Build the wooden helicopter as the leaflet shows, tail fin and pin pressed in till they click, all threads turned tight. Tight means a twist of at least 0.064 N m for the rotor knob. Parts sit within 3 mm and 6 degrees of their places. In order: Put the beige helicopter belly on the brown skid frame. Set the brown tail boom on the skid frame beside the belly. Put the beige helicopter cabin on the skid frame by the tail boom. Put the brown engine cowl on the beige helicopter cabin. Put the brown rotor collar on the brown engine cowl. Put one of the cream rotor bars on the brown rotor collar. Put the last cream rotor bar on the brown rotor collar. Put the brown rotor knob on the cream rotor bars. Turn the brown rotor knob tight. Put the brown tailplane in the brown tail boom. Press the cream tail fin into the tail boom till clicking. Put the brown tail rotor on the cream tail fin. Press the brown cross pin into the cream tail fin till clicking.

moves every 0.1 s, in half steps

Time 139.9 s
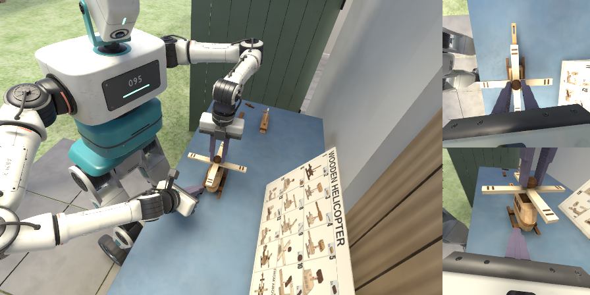C544 R501679380547557567582500443000e407617301 L514653391501600500597499475026e537587463

L500500500501602502500
L500500500501602502500
L500500500501604502500e501508497
L500500500501604502500
L500500500501602502500
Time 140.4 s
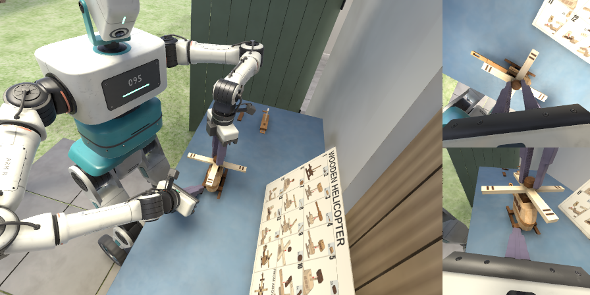C544 R501679380547557567582500443000e407617301 L514653391501600500532500405026e538590462

L500500500500602500500e500504500
L502500499500602500500
L502500499501602502500
L502500499503602501500
L502500499500602500500e499500498
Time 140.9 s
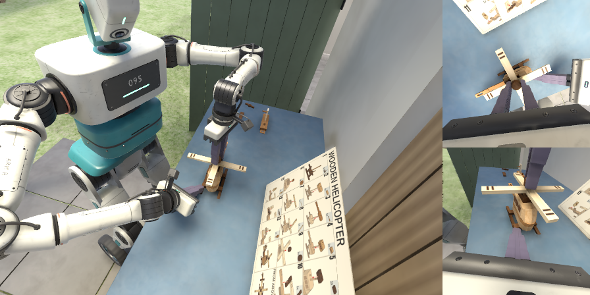C544 R501679380547557567582500443000e407617301 L514653391500600500439500420026e538592462

L502500499500602500500
L500500500500594500500
L500500500500558500500
L502500499500522500500
L502500499
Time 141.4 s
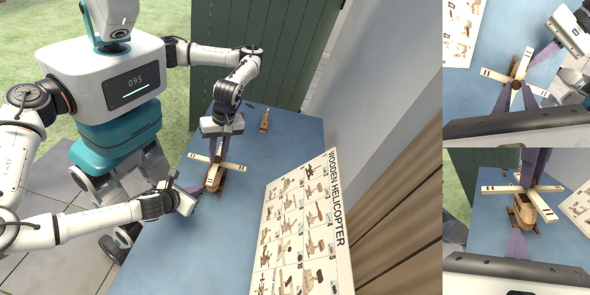C544 R501679380547557567582500443000e407617301 L514653391500600500403500474026e538593462

hold
L500500500500498500510
hold
hold
L502500499
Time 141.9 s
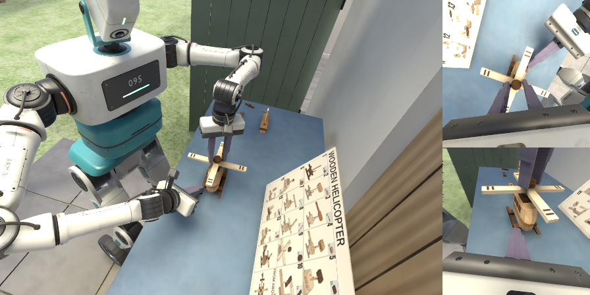C544 R501679380547557567582500443000e407617301 L514653391500600500404500474036e538593462

L502500499500492500500
L502500499500452500500
L500502500500410500500e499492496
L500502500500392500500
L502500499500390500500e499486503
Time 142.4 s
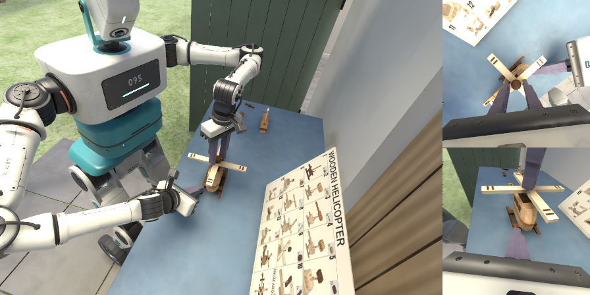C544 R501679380547557567582500443000e407617301 L514653391500600500433500426036e538592462

L502502499500388500500
L501500497500388500500
L500500500500388500500
L500502500500388500500e499492498
L502502499500388500500
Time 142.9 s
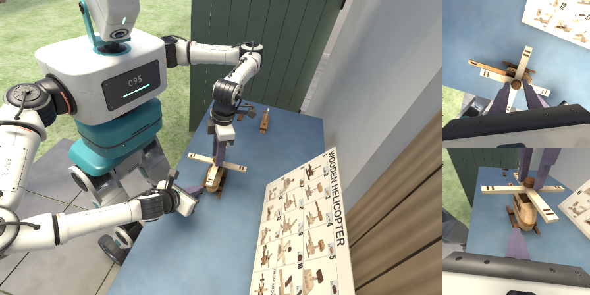C544 R501679380547557567582500443000e407617301 L514653391501600500523500403036e538590463

L502500499500388500500e498488501
L500500500500388500500
L500500500500390500500
L501502497500390500500e499488503
L502502499500388500500
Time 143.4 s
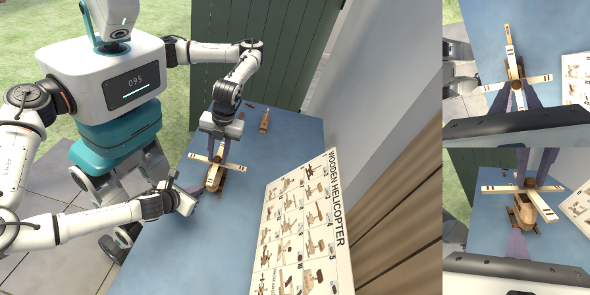C544 R501679380547557567582500443000e407617301 L514653391501600500599499483036e537587463

L502500499500388500500
L499500498498388501500
L500500500498388501500e499488503
L503502501500388500500
L502502499500388500500
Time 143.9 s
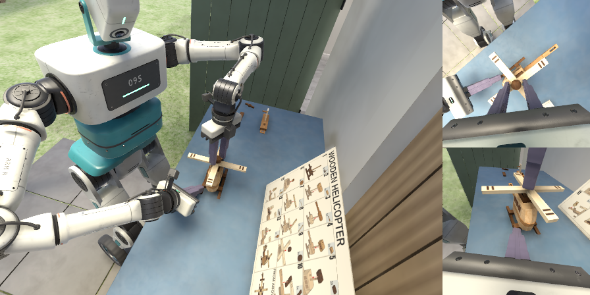C544 R501679380547557567582500443000e407617301 L514653392501600500561500579036e537584463

L501500497500388500500e498488501
L502500499500388500500
L500502500498396501464e496486501
L500500500498436501500
hold
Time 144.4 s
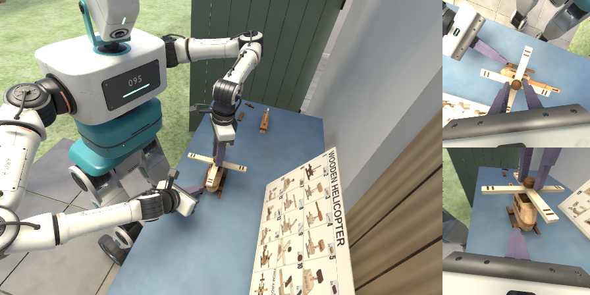C544 R501679380547557567582500443000e407617301 L514653391501600500475501597036e536581463

hold
hold
hold
L500502500500506500500
L500502500500542500500
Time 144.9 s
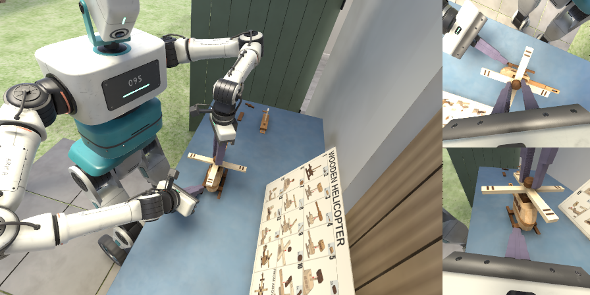C544 R501679380547557567582500443000e407617301 L514653391501600499476501597026e536581463

L502502499501582502500
L502502499503600501500e502508499
L500502500500602500500
L499502498500602500500
L502502499503602501500
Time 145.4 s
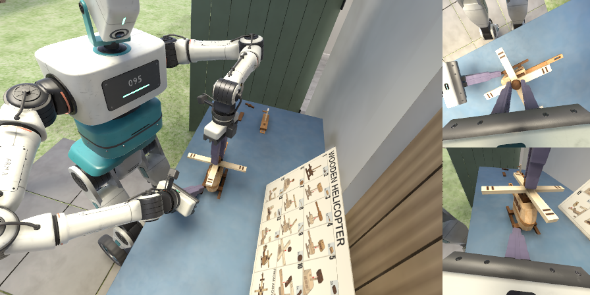C544 R501679380547557567582500443000e407617301 L514653391501600500560500580026e537584463

L502502499500602500500e501508497
L500502500500602500500
L500502500500602500500
L502502499500602500500
L502502499500602500500e499502498
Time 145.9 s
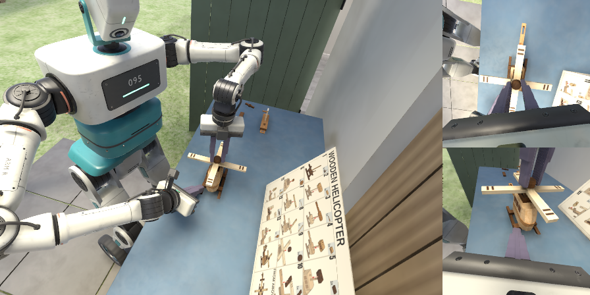C544 R501679380547557567582500443000e407617301 L514653391500600500600500495026e538588463

L502502499500602500500
L499502498500602500500
L500502500500602500500
L502502499500604500500
L502502499500604500500e501502502
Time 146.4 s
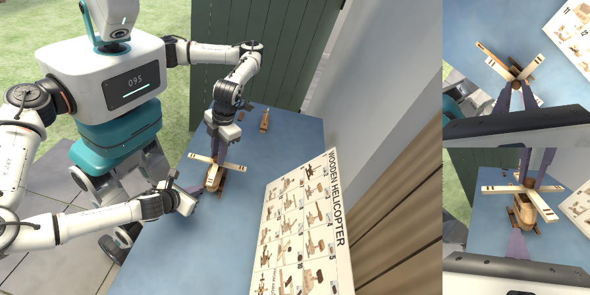C544 R501679380547557567582500443000e407617301 L514653391501600500551500414026e538590463

L499502498500602500500
L499502498500602500500
L500502500500602500500
L502502499501602502500
L502502499501602502500e500502500
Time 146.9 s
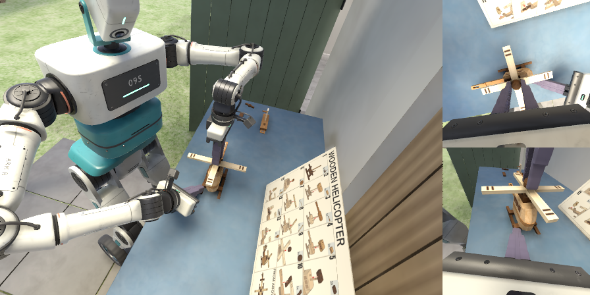C544 R501679380547557567582500443000e407617301 L514653391501600500466500406026e538592462

L500502500500602500500
L499502498500602500500
L502502499501596502500
L502502499501560502500
hold
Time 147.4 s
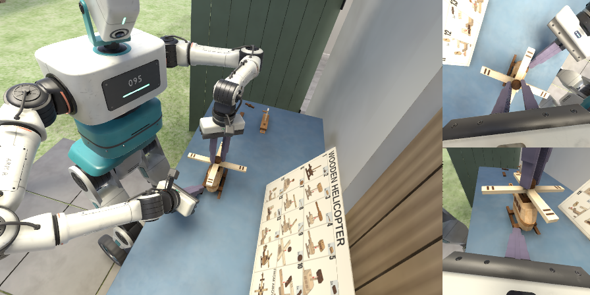C544 R501679380547557567582500443000e407617301 L514654391500600500404500472026e538593462

L500500500500502500500
hold
L500500500500500500510
hold
hold
hold
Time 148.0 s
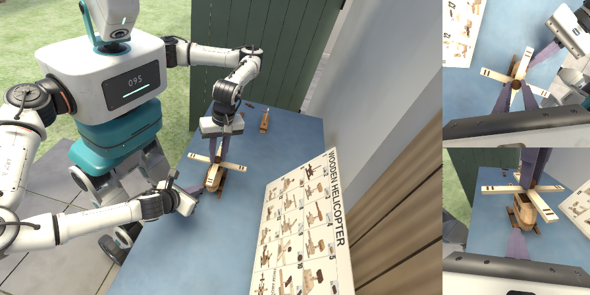C544 R501679380547557567582500443000e407617301 L514654391501600500404501473026e538593462

hold
L501502497
L501502497500492500500
L502502499500452500500e500494500
L502500499500410500500
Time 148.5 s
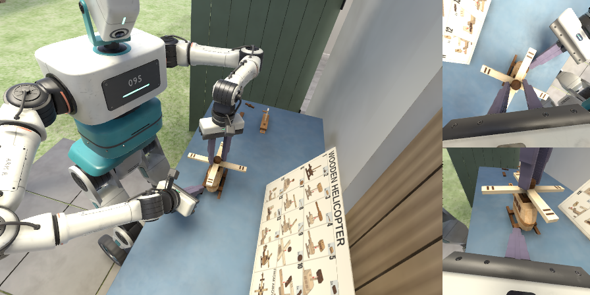C544 R501679380547557567582500443000e407617301 L514654391501600500406501466036e538593462

L502500499500392500500e500488504
L500502500500388500500
L502500499500388500500
L502500499500388500500
L500502500500388500500e500488504
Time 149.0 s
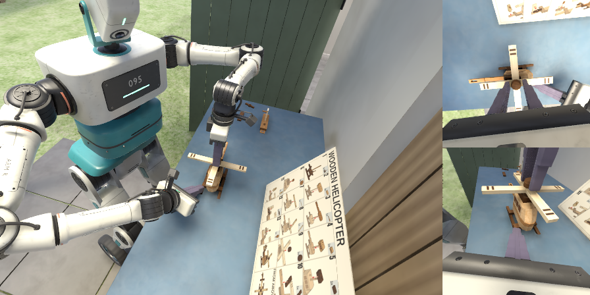C544 R501679380547557567582500443000e407617301 L514654391500600500492500400036e538591462

L500500500500388500500
L502500499500388500500
L502502499500390500500
L502502499500390500500e500492500
L500500500500388500500
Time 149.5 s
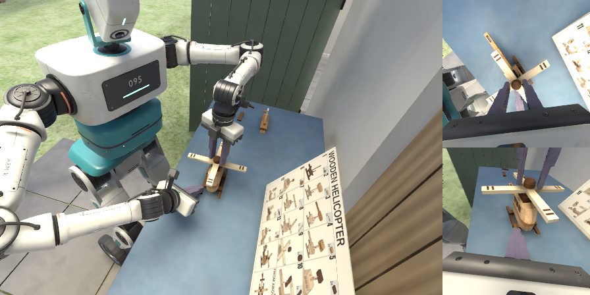C544 R501679380547557567582500443000e407617301 L514654391500600500577500436036e538589463

L500500500500388500500e498486501
L502502499500388500500
L501500497500388500500
L499500498500388500500e498488501
L500500500500388500500
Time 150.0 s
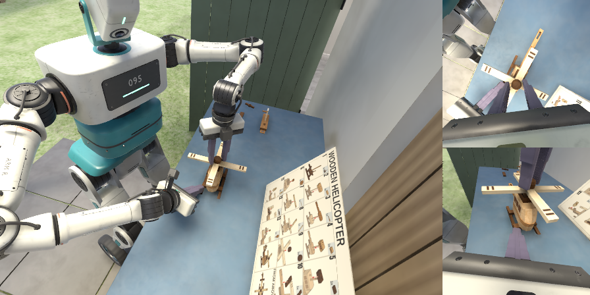C544 R501679380547557567582500443000e407617301 L514654391501600500588500547036e537586463

L502502499500388500500
L502502499500388500500e498488501
L500500500500388500500
L500500500500390500500
L500502500498398501500e497488503
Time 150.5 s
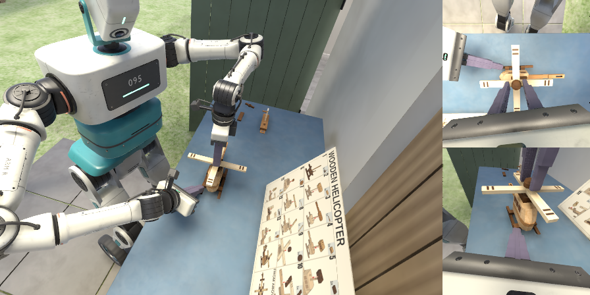C544 R501679380547557567582500443000e407617301 L514654391501600500512500599036e537583463

L502500499498436501500
L502500499500478500500
L502500499500496500500
hold
hold
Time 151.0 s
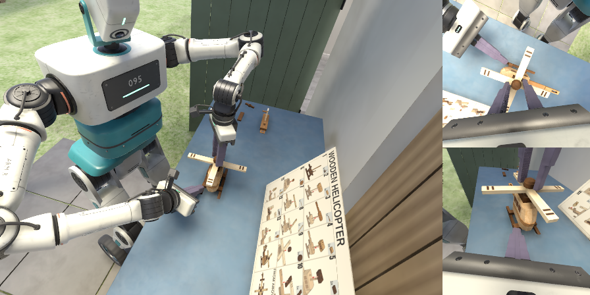C544 R501679380547557567582500443000e407617301 L514654391501600500473501596036e536581463

hold
hold
L502500499500506500500
L502500499500510500494
hold
hold
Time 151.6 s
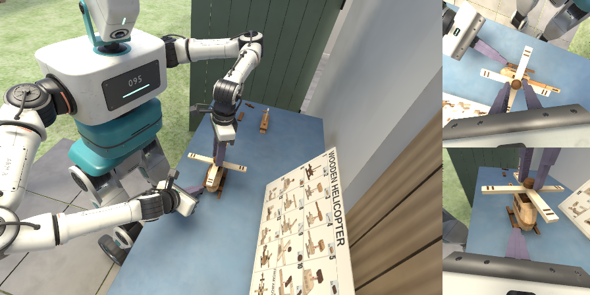C544 R501679380547557567582500443000e407617301 L514653391501600500477501597030e536581463

L502502499500500500494
hold
L502502499500500500494
hold
L500502500500500500494
L500502500500508500500
L502502499500544500500
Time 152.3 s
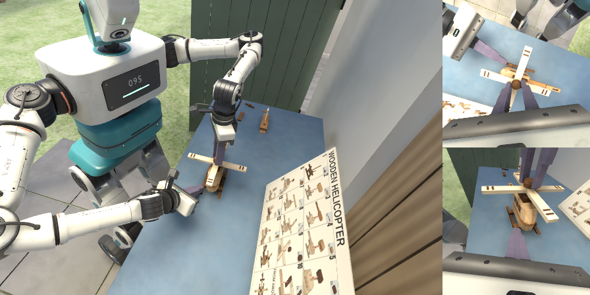C544 R501679380547557567582500443000e407617301 L514653391501600499480501598027e536582463

L502502499501580502500
L502502499500596500500e502508499
L500502500500600500500
L500502500500600500500
L502502499500600500500
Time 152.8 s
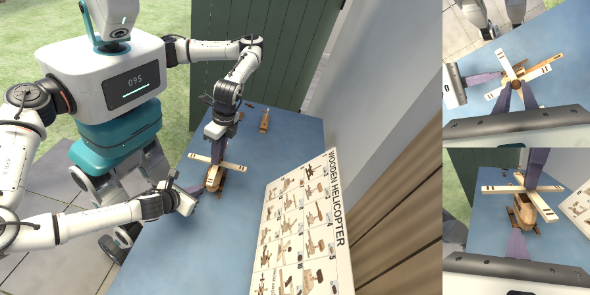C544 R501679380547557567582500443000e407617301 L514653391500600499562500579027e537585463

L502502499500602500500e500504500
L502502499500602500500
L500502500500600500500
L502502499500600500500
L502502499500602500500
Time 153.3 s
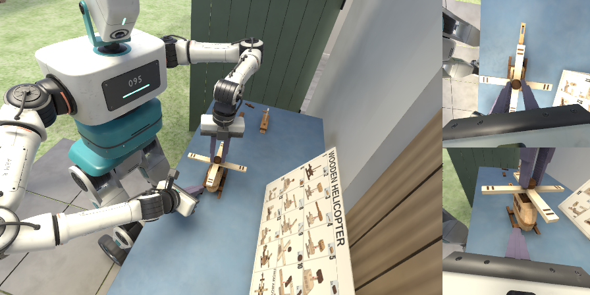C544 R501679380547557567582500443000e407617301 L514654391500600499600500493027e537588463

L502502499500602500500e500502500
L500502500499600498500
L500502500499600498500
L502502499500602500500
L502502499500602500500
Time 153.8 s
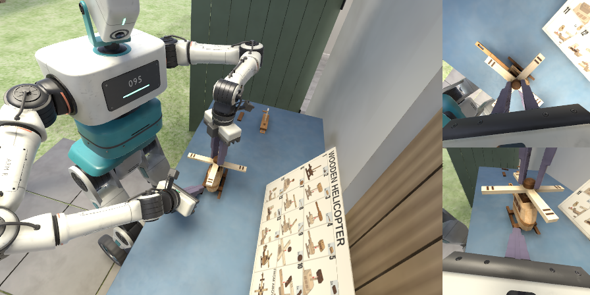C544 R501679380547557567582500443000e407617301 L514654391500600500551500414027e538590463

L502502499500600500500e501500502
L502502499500600500500
L502502499500600500500
L502502499500600500500
L502502499500602500500
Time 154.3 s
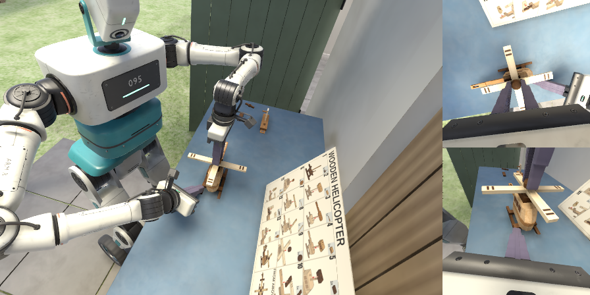C544 R501679380547557567582500443000e407617301 L514654391500600500459500409027e538592462

L502502499500596500500e501500502
L502500499498572501500
L500500500498546501500
L500500500500534500500
L502500499500532500500
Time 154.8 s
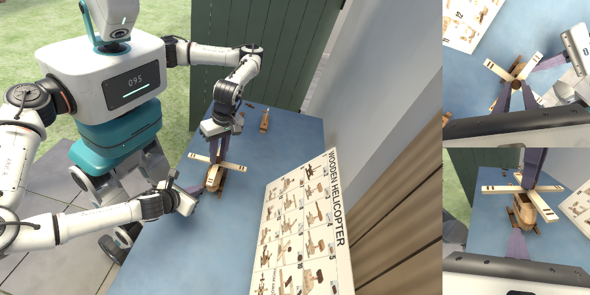C544 R501679380547557567582500443000e407617301 L514654391501600500413500450027e538592463

L502500499500532500500
L500500500500530500500
L499502503501520502500
L501502502
hold
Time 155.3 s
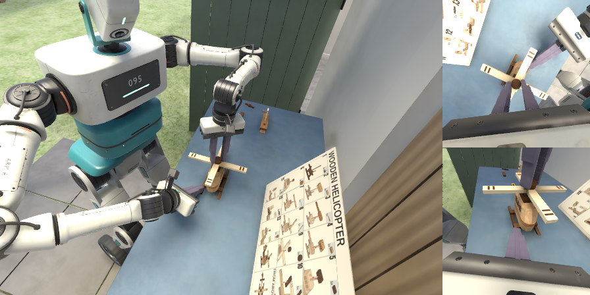C544 R501680380547557567582500443000e407617301 L514654391500600499405500468027e538593463

hold
hold
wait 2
R496504495497502503500 L500502500500500500513
R495492493
R497482492498502501500
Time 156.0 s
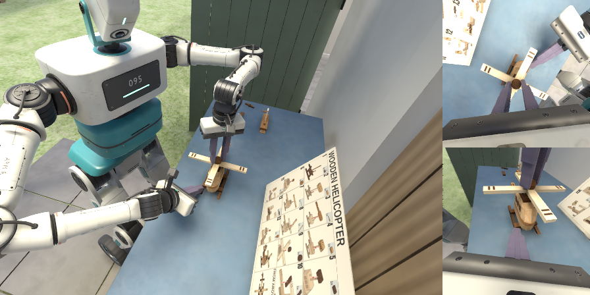C544 R501678379547559566581500442000e407616300 L514654391500600499405500468027e538593463

R498478494500502500500
R499488496
L501498502
L501482508500490500500
L505464519500478500500
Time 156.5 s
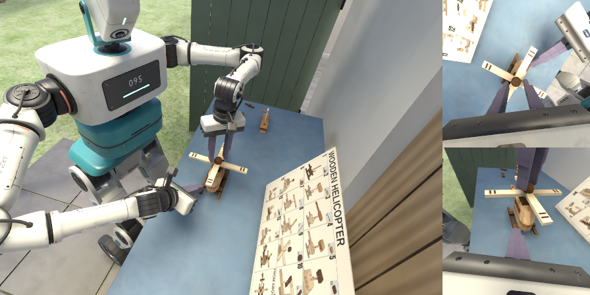C544 R501676379548559566581500441000e405614300 L514651393500600499407500463040e538592464

L513464540500462500500
L519474561500446500503e502482563
L521484567500440500500
L518494566500438500505
L519498561500438500500
